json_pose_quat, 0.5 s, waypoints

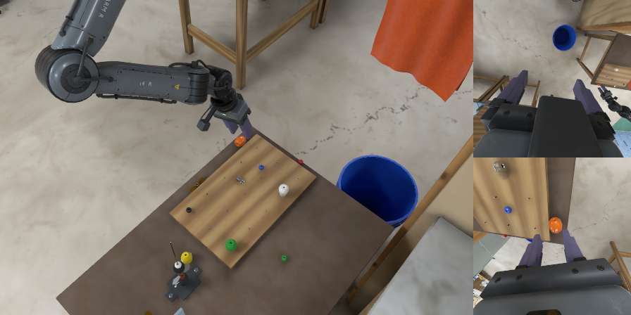R 223 -191 58, 24 21 -95, -95 -16 -27, 41. L 541 374 592, 0 0 -100, 0 -100 0, 94. Base. Camera 710 -742 1040, -37 40 -84, 74 68 0
{"right": {"position": [0.223, -0.191, 0.058], "rotation": [0.159, -0.760, 0.629, -0.024], "gripper": 0.041}, "left": {"position": [0.541, 0.374, 0.592], "rotation": [0.000, -1.000, 0.000, 0.000], "gripper": 0.094}, "base": [0.000, 0.000, 0.000]}

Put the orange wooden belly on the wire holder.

{"right": {"position": [0.222, -0.192, 0.023], "rotation": [0.165, -0.770, 0.616, -0.029]}}
